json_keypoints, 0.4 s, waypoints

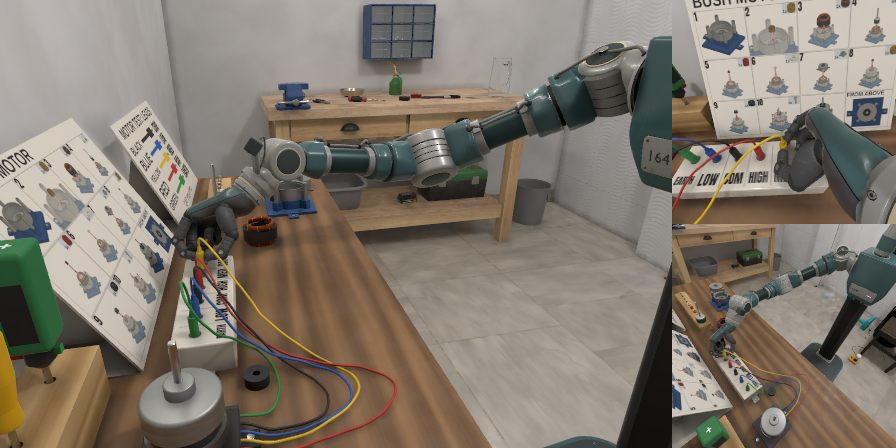R 774 -232 886, 29 58 -76, 91 -42 2, 1, tips 18 36 106, 19 58 108, 7 46 62, -10 43 55, -22 42 50. Base. Camera 773 449 1222, -29 -88 -38, -95 32 -1
{"arm": {"points": [740.2, -301.2, 977.8, 764.9, -227.1, 886.1, 784.0, -236.0, 886.5], "thumb": [17.8, 35.6, 106.2], "index": [18.9, 57.8, 108.3], "middle": [6.6, 45.6, 62.1], "ring": [-10.4, 43.3, 55.3], "little": [-22.4, 42.5, 50.4]}, "base": [0.0, 0.0, 0.000]}

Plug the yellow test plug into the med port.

{"arm": {"points": [739.6, -300.5, 974.0, 764.5, -226.5, 882.2, 783.0, -235.1, 882.6], "thumb": [18.8, 45.6, 100.4], "index": [20.3, 48.7, 103.2], "middle": [6.6, 45.6, 62.0], "ring": [-10.5, 44.1, 55.0], "little": [-22.0, 42.5, 50.6]}}
